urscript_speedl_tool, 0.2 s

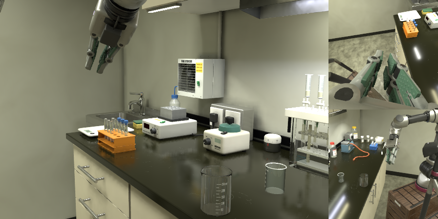R -147 6 744, -43 63 65, 90 34 27, 14. Camera 353, 0 16 99, 100 0 0

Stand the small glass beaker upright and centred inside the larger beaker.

speedl(in_tool([-0.032, 0.226, -0.061, -0.29, 0.04, 0.11]), a=5)
rq_move(224)
